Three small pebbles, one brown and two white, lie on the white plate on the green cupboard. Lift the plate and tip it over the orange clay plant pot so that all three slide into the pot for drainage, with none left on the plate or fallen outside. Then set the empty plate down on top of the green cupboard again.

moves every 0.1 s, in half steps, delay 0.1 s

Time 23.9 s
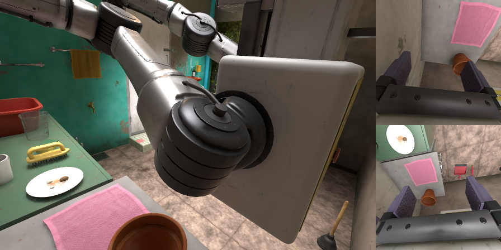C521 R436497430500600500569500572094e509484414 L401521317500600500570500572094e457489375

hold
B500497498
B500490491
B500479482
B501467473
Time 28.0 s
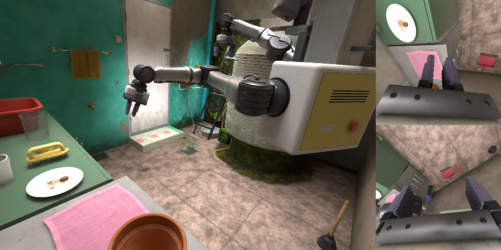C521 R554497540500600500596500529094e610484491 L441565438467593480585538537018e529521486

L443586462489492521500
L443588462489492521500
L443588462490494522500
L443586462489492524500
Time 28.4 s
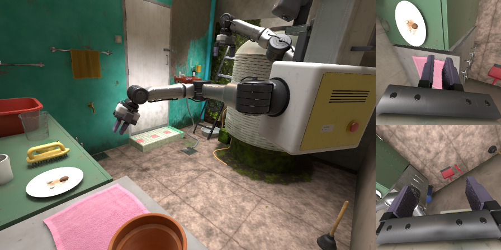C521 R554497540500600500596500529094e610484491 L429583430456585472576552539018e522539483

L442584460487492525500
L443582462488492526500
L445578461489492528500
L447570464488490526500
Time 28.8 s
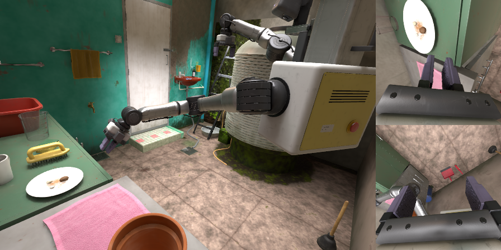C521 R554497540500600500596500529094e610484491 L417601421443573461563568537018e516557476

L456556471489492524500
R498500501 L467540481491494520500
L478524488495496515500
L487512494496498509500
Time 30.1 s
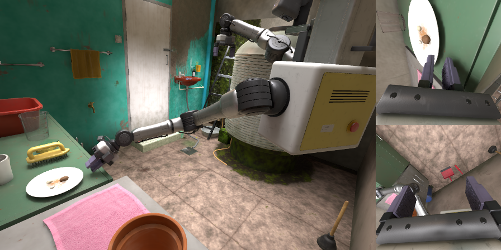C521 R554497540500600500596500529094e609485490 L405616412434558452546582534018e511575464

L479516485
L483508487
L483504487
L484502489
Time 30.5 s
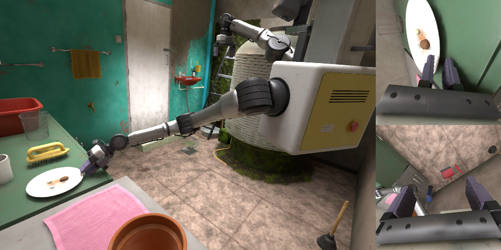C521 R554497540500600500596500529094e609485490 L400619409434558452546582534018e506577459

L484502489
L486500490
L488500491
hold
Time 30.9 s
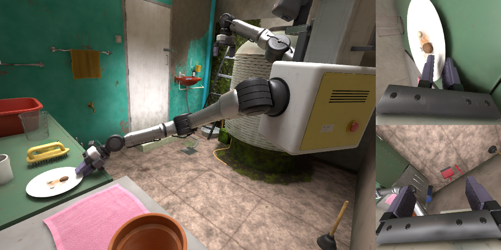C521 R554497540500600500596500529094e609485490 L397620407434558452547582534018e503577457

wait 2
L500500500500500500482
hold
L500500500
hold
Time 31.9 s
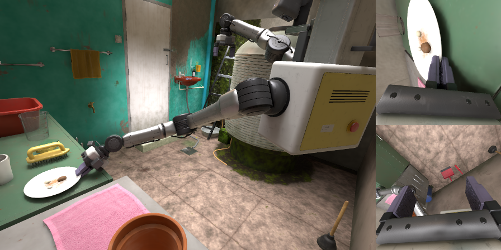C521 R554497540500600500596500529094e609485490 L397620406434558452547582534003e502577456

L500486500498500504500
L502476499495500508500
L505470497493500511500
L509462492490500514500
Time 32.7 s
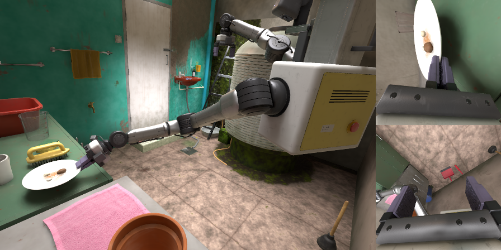C521 R554497540500600500596500529094e609485490 L399609404429548448539588528003e507577459

hold
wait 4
L499496498
hold
hold
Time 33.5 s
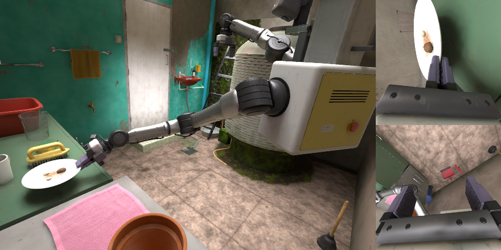C521 R554497540500600500596500529094e609485490 L400608404429548448539588528003e507577460

hold
L502492499498498504500
L503482498
L508468497498496504500
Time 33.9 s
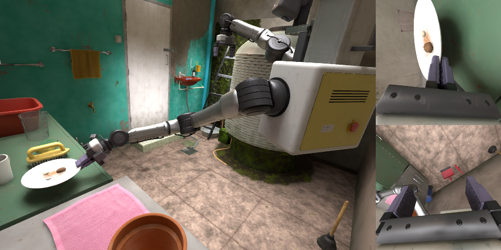C521 R554497540500600500596500529094e609485490 L400607404429547447537588528003e507577460

L517454494498494504500
L532442487498488504500
L548436482496482505500
L562436475496474505500
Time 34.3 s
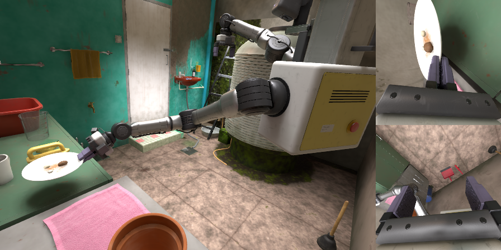C521 R554497540500600500596500529094e609485490 L405597402432545442534589530003e509573464

L575440470498470504500
L584450464499466503500
L587458462498464501500
L586468461498464501500
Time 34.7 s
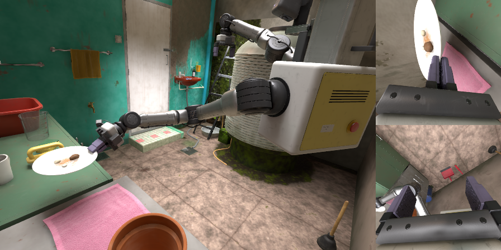C521 R554497540500600500596500529094e609485490 L421586396446544428525590536003e515569470

L587474458498464501500
L587478458498464501500
L586484456498464501500e514498508
Re504496502 L585488454498464501500e510500505
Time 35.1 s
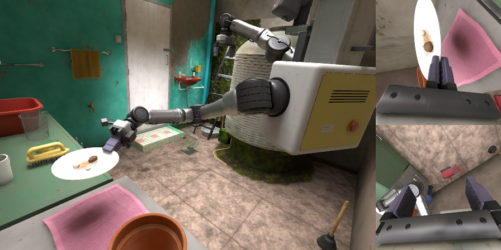C521 R554497540500600500596500529094e609485490 L439581388466544417515590541003e521569473

L585490452500464500500e506506499
L586490449497464499500
L584492450497462499500
L583492448497462499500
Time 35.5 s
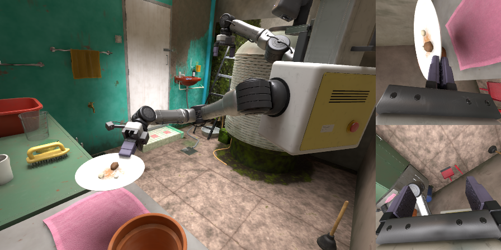C521 R554497540500600500596500529094e609485490 L457579378489544411504590544003e522569474

L584492445498464501500
L583492444498464501500
L581492445499464498500e470500486
Re507494503 L576490448503468493500
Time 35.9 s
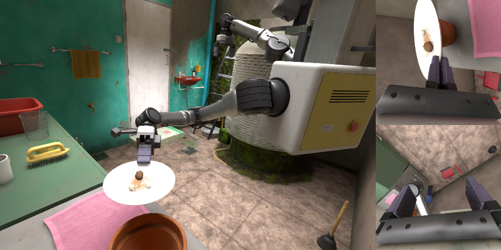C521 R554497540500600500596500529094e609485490 L475578367513544411492590544003e520571472

L568490453506472487500
L553490464512478481500
L541488472516482476500
L530486477518486477500
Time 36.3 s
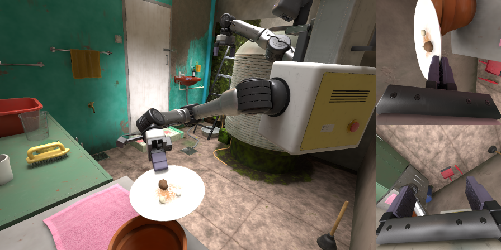C521 R554497540500600500596500529094e609484490 L489576358534548419493587549003e510567468

L527488479517488478500
L526490481513490483500
L524492482509490488500
L519494486506492491500
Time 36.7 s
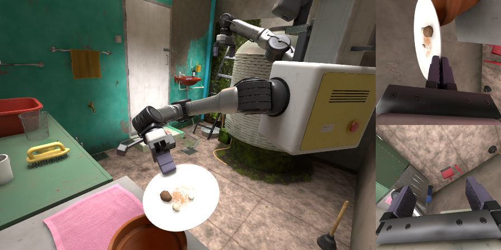C521 R554497540500600500596500529094e609484490 L494574354547552429500581559003e499561464

L513496490501494494500
L506498494
hold
L500498500499500498500
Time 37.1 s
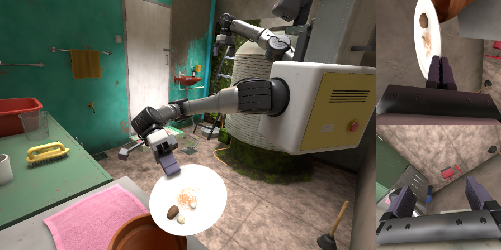C521 R554497540500600500596500529094e609484490 L497573352551552432500580561003e496560461

hold
hold
L499496498501500497500
L498492497505500492500
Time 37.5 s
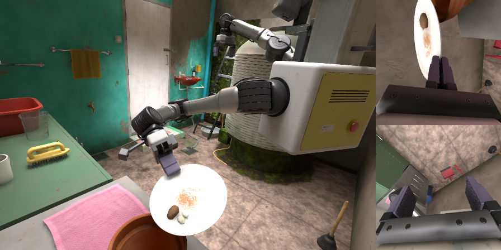C521 R554497540500600500596500529094e609484490 L497573352552552432500579561003e496560461

L494486494510500486500
L490482492516500483500
L485478488520500478500
L484474486524500474500
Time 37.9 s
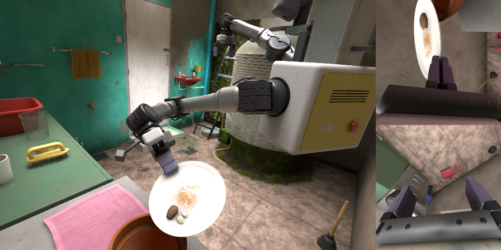C521 R554497540500600500596500529094e609484490 L496570350557553437507572568003e491556458

L482472483525502472500
L481472481525502472500
L480474479525500472500
L480474479525500472500
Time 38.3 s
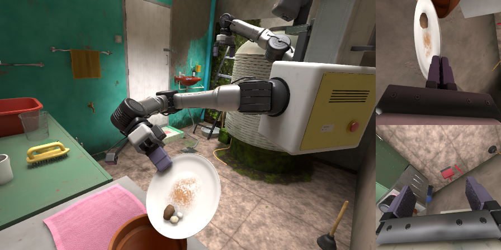C521 R554497540500600500596500529094e609484490 L492565347567552447521555581003e482549451

L479476478525500475500
L479478478525500475500
L479482478523500476500e470472455
L480484479521500477500
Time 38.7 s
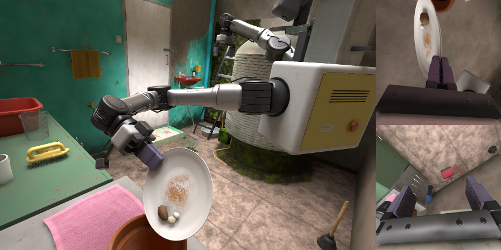C521 R554497540500600500596500529094e609484490 L488560342576549458528533590003e475542442

L480486479520500478500
L479486478520500478500
L478488476520502478500
L478490476520500478500
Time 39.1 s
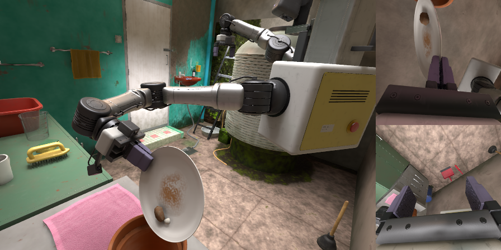C521 R554497540500600500596500529094e609485490 L483557338583543465532514594003e470538433

L476492477520500478500
L478492476520500478500
L479494478520500478500
L480494479519500481500
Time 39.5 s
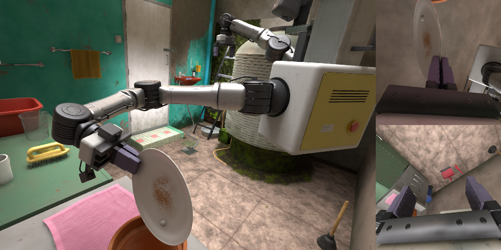C521 R554497540500600500596500529094e609485490 L479556333589534471533495594003e466536424

L486496485513500487500
L492498491508500490500
L495500496
hold
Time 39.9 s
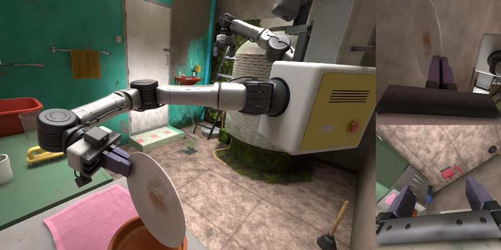C521 R554497540500600500596500529094e609485490 L476556330592529474532483593003e464535417

hold
hold
hold
hold
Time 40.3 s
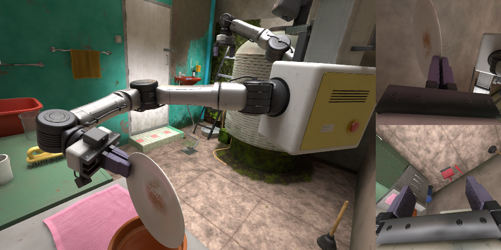C521 R554497540500600500596500529094e609485490 L476556330592529474532483593003e464535417

L496498505500502500500
L490496511500504504500
L482494521499506510500
L472492531498508515500
L463490542498514520500
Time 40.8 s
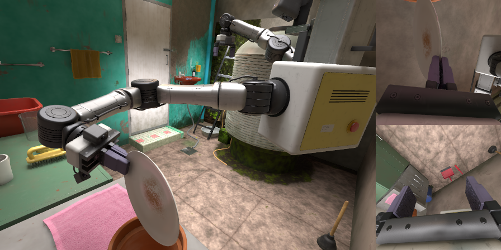C521 R554497540500600500596500529094e609485490 L474555332590533472535484592003e465534420

L456490551498516523500e518476555
L450490557497518525500
L449492558497518530500
L450494559497518530500
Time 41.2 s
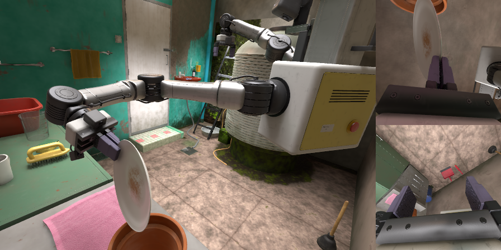C521 R554497540500600500596500529094e610484490 L465553342579548462547492588003e468530431

L450498557499518529500
L450502557499518529500
L452504556497518530500
L452506556497518530500
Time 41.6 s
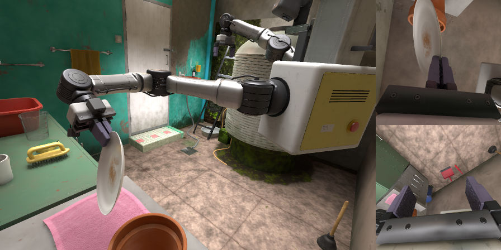C521 R554497540500600500596500529094e610484490 L454553354561563452559505581003e474526442

L454508555497518530500
L453512553497518530500e533490545
Re499502498 L452514551497518530500e534492543
L452518551498518532500e532500539
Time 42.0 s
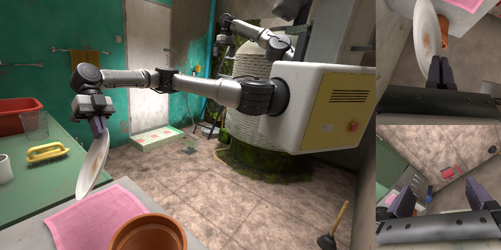C521 R554497540500600500596500529094e610484491 L444555366538574444566520572003e481524453

L452522551498520532500
L453526550497518530500
L453528550497518530500
L453530546497518530500
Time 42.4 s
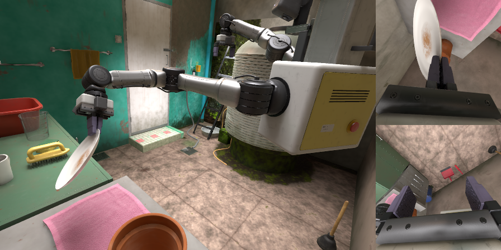C521 R554497540500600500596500529094e610484490 L434560376512579440569536562003e487525460

L452536544498518532500
L454540543498518532500
L454542543498520532500
L454548543498520532500
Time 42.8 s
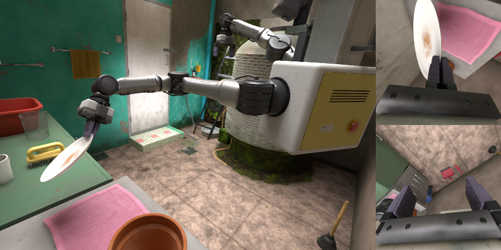C521 R554497540500600500596500529094e610484490 L424568386486579440567552553003e493530466

L454552540497518530500
L455556537497518530500
L454560536498518532500
L454566536498518532500
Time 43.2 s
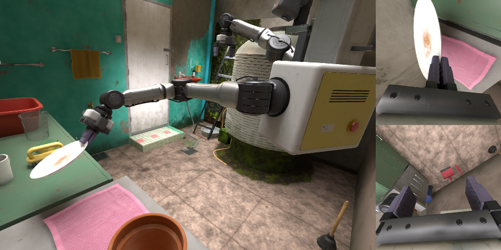C521 R554497540500600500596500529094e610484490 L414579394461572443560567543003e497538469

L454570536497518530500
L453578534499516524500e507560489
L455580530498512520500e500562481
Re497502499 L463576523500508514500e498558478
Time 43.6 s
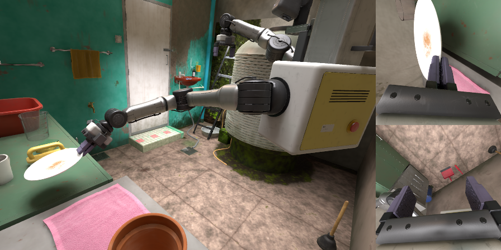C521 R554497540500600500596500529094e610484490 L404594402440561448550579536003e500550468

L472570520499504510500e498552478
Re507494503 L482560513
L489552509
L492540503
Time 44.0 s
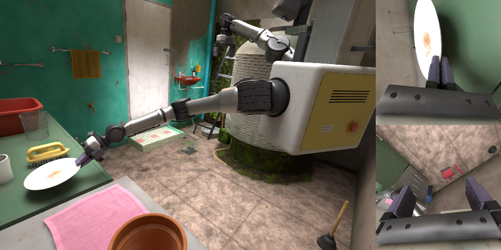C521 R554497540500600500596500529094e609485490 L398609406434557450545582534003e499561464

L496534500
L497524499
L500518500
L500516500
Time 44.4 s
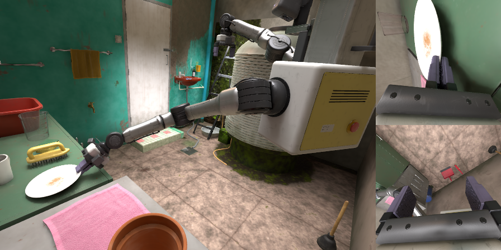C521 R554497540500600500596500529094e609484490 L397617407434557450545582534003e499566461

L500516500500502500500
L500512500
L500506500
L500504500
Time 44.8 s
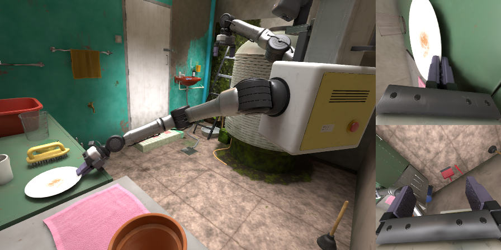C521 R554497540500600500596500529094e609484490 L397620407433556451545583533003e500569459

hold
hold
hold
L498500501500500500513
hold
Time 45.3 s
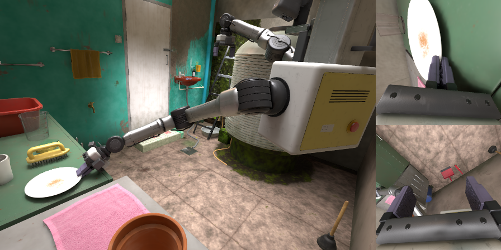C521 R554497540500600500596500529094e609484490 L397620407433556451545583533003e500569459

hold
hold
hold
hold
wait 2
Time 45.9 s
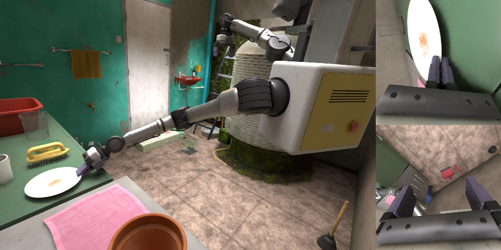C521 R554497540500600500596500529094e609484490 L397620407433556451545583533003e500569459

hold
hold
L502500499502500499500
L503500501504500495500
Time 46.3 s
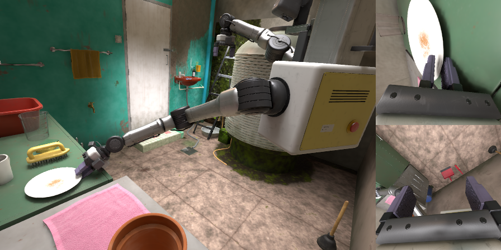C521 R554497540500600500596500529094e609484490 L397620407433556451545583533016e500569459

L504502502508500490500
L506502506512500485500
L510502508513500483500
L516500511513498483500
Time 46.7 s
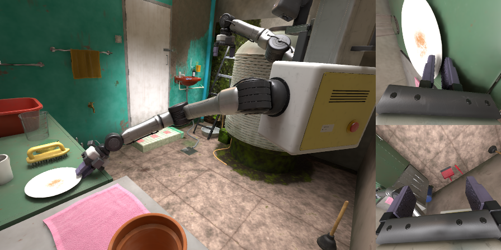C521 R554497540500600500596500529094e609484490 L398620407438564455551577539016e497565460

L525492517509498488500
L534480524
L543464532
L552448538
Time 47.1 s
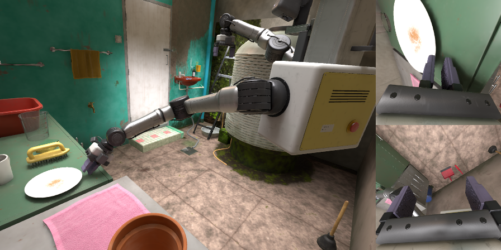C521 R554497540500600500596500529094e609484490 L404618411443571458556571543016e498558464

L555432539500500500540
L551424537500500500540e547438549
L542426530500500500540
L530432521499500498540
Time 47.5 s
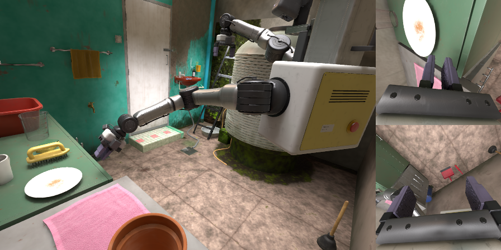C521 R554497540500600500596500529094e609485490 L415603420443571458556571543020e508547475

L520448513499500498540
L512466509500500500540
L507482503500500500540
L503492501500500500540
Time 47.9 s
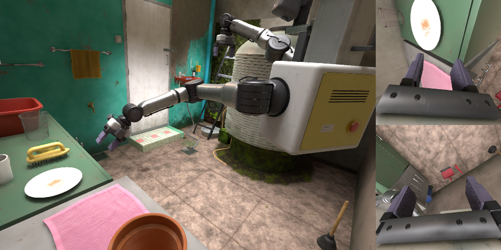C521 R554497540500600500596500529094e609485490 L419594423443571458557570542056e514539480

L500498500500500500533
hold
hold
hold
